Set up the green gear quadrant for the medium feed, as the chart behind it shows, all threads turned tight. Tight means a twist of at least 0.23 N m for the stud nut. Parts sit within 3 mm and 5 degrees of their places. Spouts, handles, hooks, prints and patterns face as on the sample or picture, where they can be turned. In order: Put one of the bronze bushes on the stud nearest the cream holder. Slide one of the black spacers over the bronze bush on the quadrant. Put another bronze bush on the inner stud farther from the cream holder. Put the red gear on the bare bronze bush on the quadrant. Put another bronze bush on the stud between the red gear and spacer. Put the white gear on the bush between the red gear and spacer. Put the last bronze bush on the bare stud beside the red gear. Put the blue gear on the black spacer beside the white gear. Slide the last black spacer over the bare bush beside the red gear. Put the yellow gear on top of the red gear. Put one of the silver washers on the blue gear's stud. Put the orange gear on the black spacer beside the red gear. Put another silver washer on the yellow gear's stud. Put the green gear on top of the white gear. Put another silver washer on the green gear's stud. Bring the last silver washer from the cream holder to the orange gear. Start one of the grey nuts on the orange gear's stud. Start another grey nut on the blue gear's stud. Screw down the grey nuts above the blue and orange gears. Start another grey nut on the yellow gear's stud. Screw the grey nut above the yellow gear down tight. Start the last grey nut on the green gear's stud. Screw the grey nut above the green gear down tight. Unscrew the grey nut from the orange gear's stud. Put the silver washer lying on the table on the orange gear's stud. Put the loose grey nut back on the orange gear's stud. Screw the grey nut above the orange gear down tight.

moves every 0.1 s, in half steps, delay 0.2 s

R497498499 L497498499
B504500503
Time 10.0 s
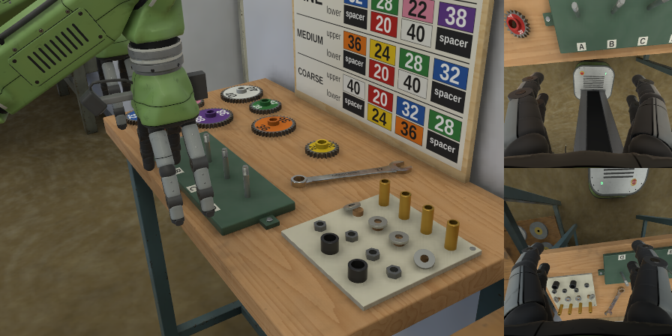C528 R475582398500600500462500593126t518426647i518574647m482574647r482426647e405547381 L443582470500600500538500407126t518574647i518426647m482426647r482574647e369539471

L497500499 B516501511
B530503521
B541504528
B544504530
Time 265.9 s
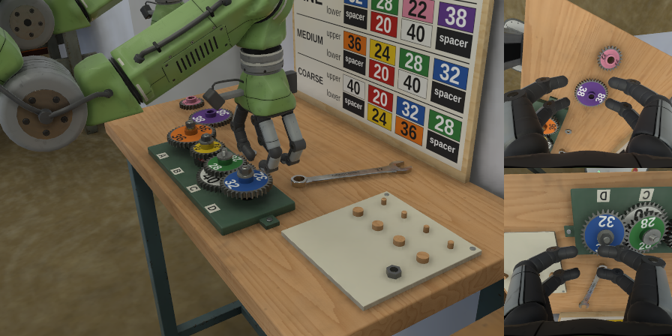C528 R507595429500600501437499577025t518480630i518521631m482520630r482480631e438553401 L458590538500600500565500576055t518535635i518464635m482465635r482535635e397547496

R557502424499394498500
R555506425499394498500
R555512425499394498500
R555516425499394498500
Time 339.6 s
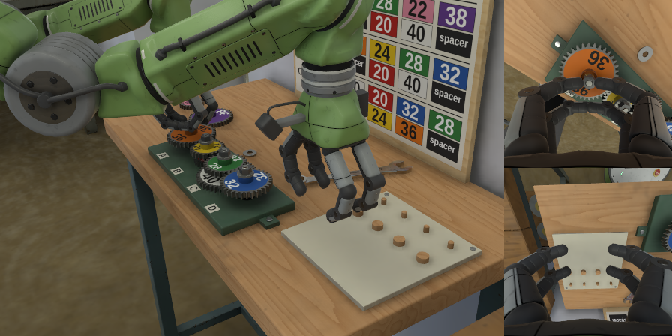C528 R522590394500600500453500588055t519465636i518536635m482535635r482465635e448546394 L467601482500600500598500481013t520515630i518486630m482495626r482506626e392551482

L514502508500378500500t500487491i500521487m500511493r500489494
L512502512500376500500t500488493i500519489m500509495r500491496
L509502515499376498500t500490494i500517491m500507496r500493497
L504502519499376498500i500516491m500506496r500494497
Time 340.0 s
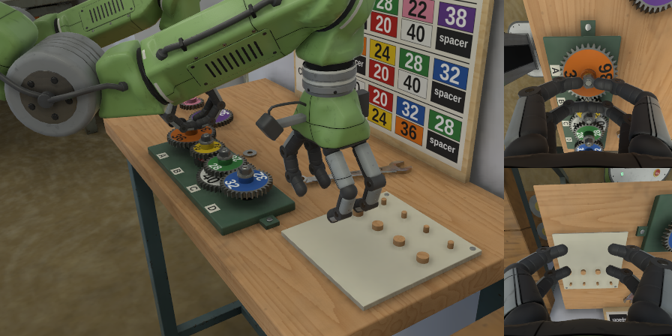C528 R522590394500600500453500588055t519465636i518536635m482535635r482465635e448546394 L471600483500600500578500563013t518515631i518486631m482495627r482506626e396553482

L501502521500376500500t500491495i500515493m500505497r500495498
L496502521500376500500t500492495i500514493m500504497r500496498
L493502520500378500500i500513493r500497498
L488502519500378500500m500504498
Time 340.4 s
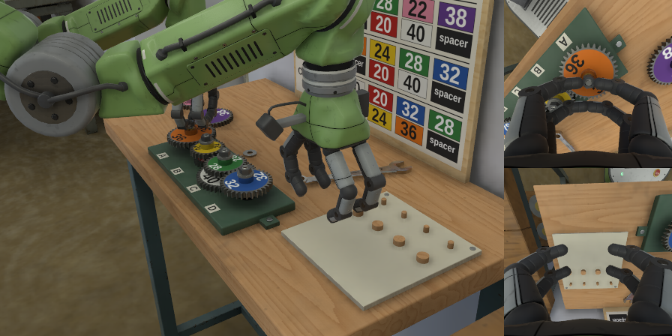C528 R523590394500600500453500588055t519465636i518536635m482535635r482465635e448546394 L473600486500600500502500600013t518515631i518486631m482494627r482506627e398555483

L484502516500376500500t500493496i500512494
L480502514500376500500r500497499
L478502511500376500500
L478502506500378500500
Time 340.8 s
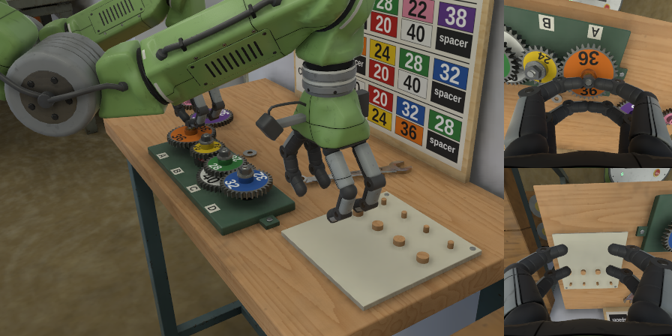C528 R523590394500600500453500588055t519465636i518536635m482535635r482465635e448546394 L471600490500600500425500566013t518515631i518486631m482494627r482506627e397558483

L476502503500378500500
L476502498500376500500
L478502494500380500500
L481502492500398500500
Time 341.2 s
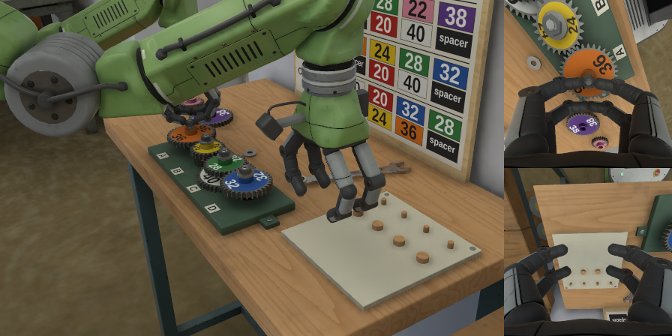C528 R522589394500600500453500588055t519465636i518536635m482535635r482465635e448546394 L468600491500600500401500485013t518515631i518486631m482494628r482506627e393560483

L486502492501420502500
L490502495501454502500
hold
hold
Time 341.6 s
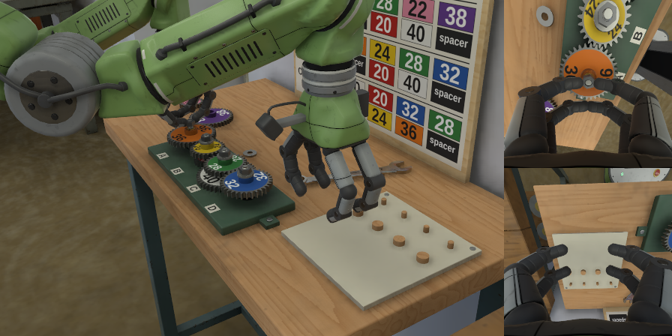C528 R522590394500600500453500588055t519465636i518536635m482535635r482465635e448546394 L465600490500600500432500427013t518515631i518486631m482494628r482506627e392561483

hold
L496502500498504501500t500496498i500507497m500502499r500498499
L498502501498510501500t500500499i500501500m500501500r500499500
L499502503500526500500t500501500i500499500m500499500r500501500
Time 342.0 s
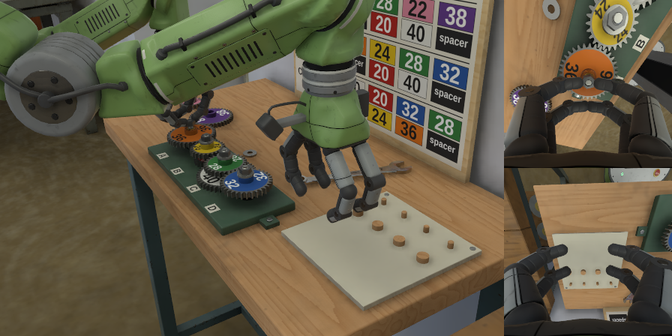C528 R522590394500600500453500588055t519465636i518536635m482535635r482465635e448546394 L465600490500600500434500425013t518515631i518486631m482494628r482506627e392561483

L502502503500546500500t500502500i500498500m500498500r500502500
L506500506500576500500t500502500i500497500m500497500r500502500
L511498507500602500500t500503500i500497500m500497500r500503500
L515498505500618500500t500503500i500496499m500491501r500508501
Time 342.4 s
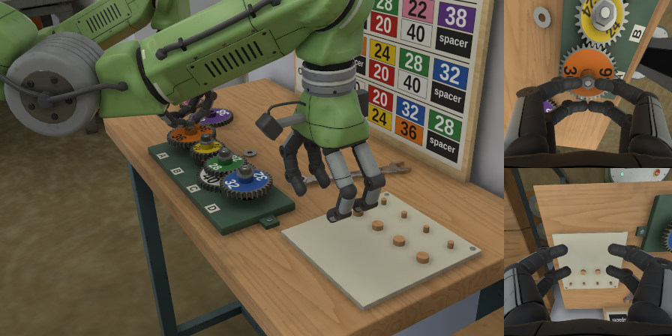C528 R522590394500600500453500588055t519465636i518536635m482535635r482465635e448546394 L466600490500600500414500449017t518517631i518484631m482492628r482508628e393560483

L515500502500620500500m500491502r500508502
L515500498500620500500r500507502
L515498493499620498500t500499500i500501500r500504502
L513498490499622498500t500499500m500498501
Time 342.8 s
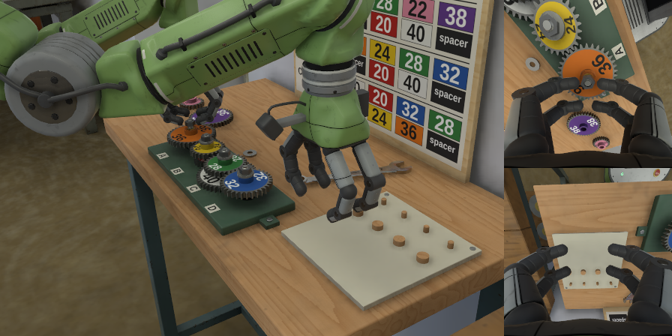C528 R522590394500600500453500588055t519465636i518536635m482535635r482465635e448546394 L469601491499600500404499529023t518519631i518480631m482484630r482516629e396558483

L511498487500622500500r500502501
L508498486502620499500
L504498484502620499500
L499500482500620500500
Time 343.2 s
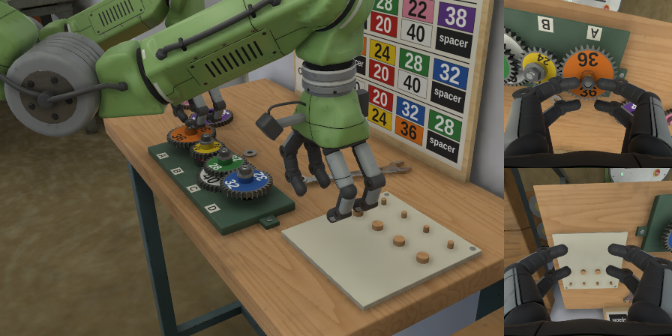C528 R522590394500600500453500588055t519465636i518536635m482535635r482465635e448546394 L472600488500600500460500591021t518518631i518481631m482482630r482518631e398556483

L496500481500620500500
L493498485499620498500
L491498485500620500500
L487498487500620500500
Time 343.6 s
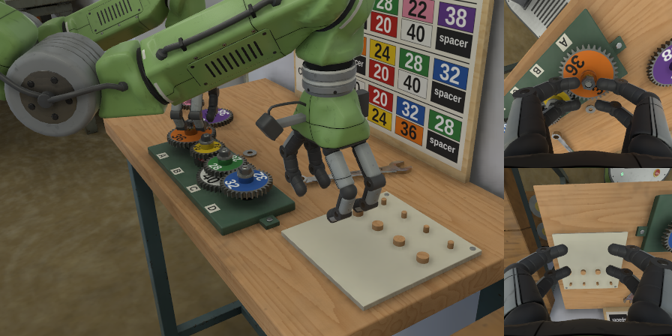C528 R522590394500600500453500588055t519465636i518536635m482535635r482465635e448546394 L472601485500600500542500591021t518518631i518481631m482482630r482518631e397555482

L484500489500620500500
L480500493500620500500
L479498496500620500500
L479498501500620500500
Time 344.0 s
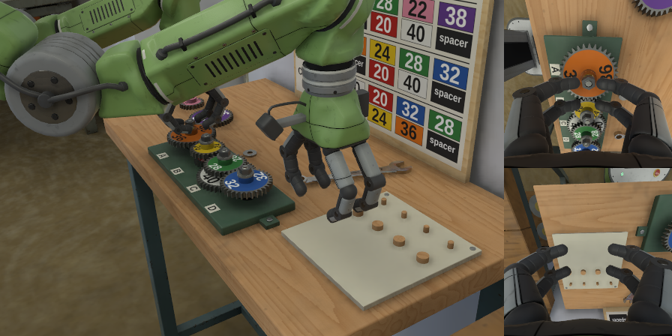C528 R522590394500600500453500588055t519465636i518536635m482535635r482465635e448546394 L469601482500600500596500528021t518518631i518481631m482482630r482518631e394553482

L479500503500620500500
L481500507500620500500
L483500510500620500500
L488498514500620500500
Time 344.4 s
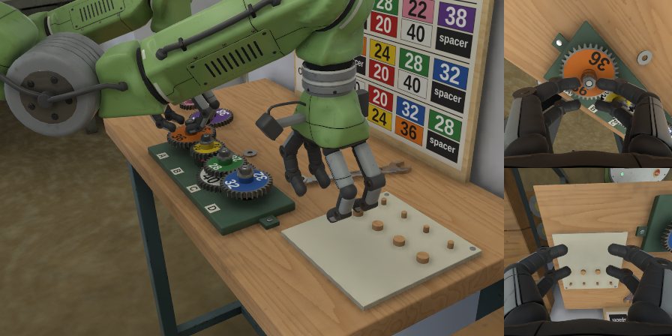C528 R522590394500600500453500588055t519465636i518536635m482535635r482465635e448546394 L466601483500600500584500446021t518518631i518481631m482482630r482518631e389551482

L489498516500618500500
L491498517500606500500
L494500513500588500500
L497500507500554500500
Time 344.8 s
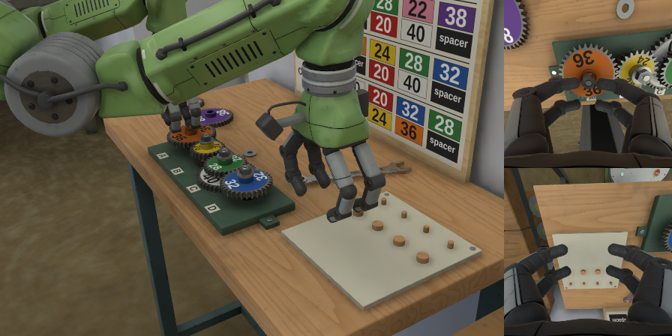C528 R522590394500600500453500588055t519465636i518536635m482535635r482465635e448546394 L464600486500600500519500402021t518518631i518481631m482482630r482518631e387548482

L498500504
L498498501
hold
hold
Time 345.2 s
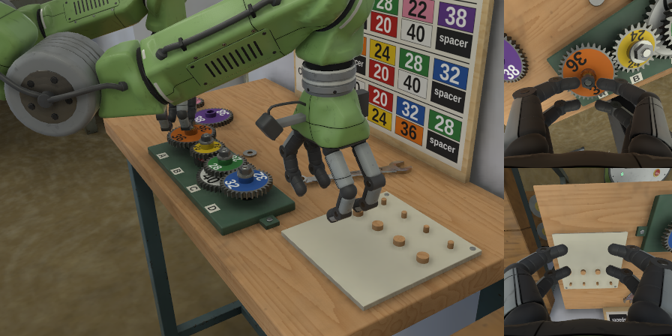C528 R522590394500600500453500588055t519465636i518536635m482535635r482465635e448546394 L464600487500600500495500400021t518518631i518481631m482482630r482518631e387547482

hold
L498500501500496500500t500495500i500505500m500505500r500495500
L497500499500492500500
L498498497500484500500i500505500m500505500r500495500
L498498497500474500500t500502500m500505500r500495500
L499500494500450500500t500498498i500506497m500504498r500495498
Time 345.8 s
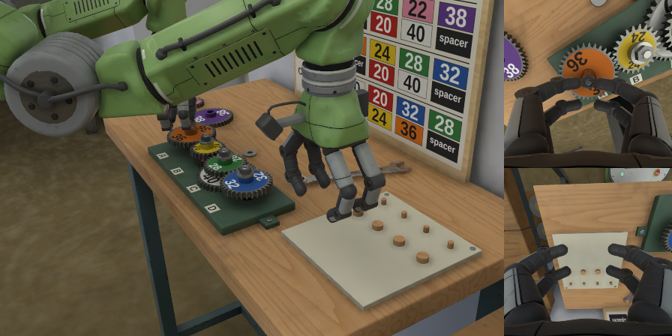C528 R522590394500600500453500588055t519465636i518536635m482535635r482465635e448546394 L464600486500600500499500400015t518515631i518485631m482486631r482515631e387547482

L501500490500426500500t500491494i500515491m500513492r500487492
L503498486499402498500t500484490i500522484m500520485r500480485
L507498484499384498500i500523484r500482486
L511498487500374500500t500484491i500523485m500516490r500484490
